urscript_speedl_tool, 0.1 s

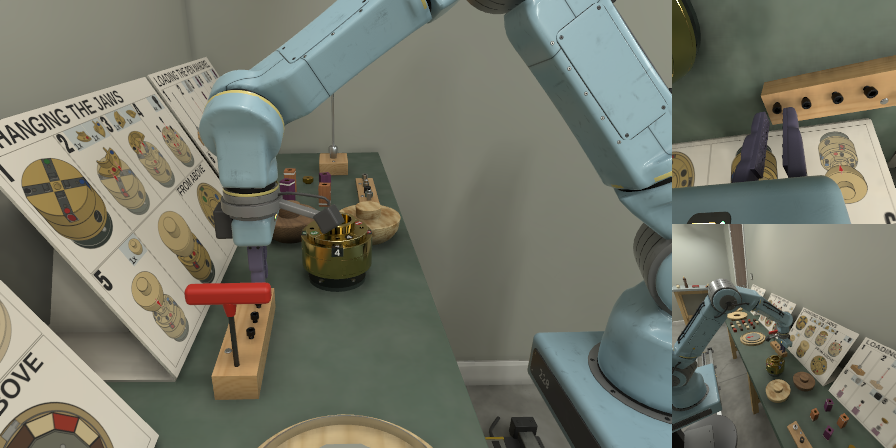R -99 291 506, 0 100 0, 2 0 -100, 16. Camera 350, 0 40 92, 100 1 0

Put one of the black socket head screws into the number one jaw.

speedl(in_tool([0.011, -0.001, 0.030, 0.00, 0.00, 0.00]), a=5)
rq_move(198)
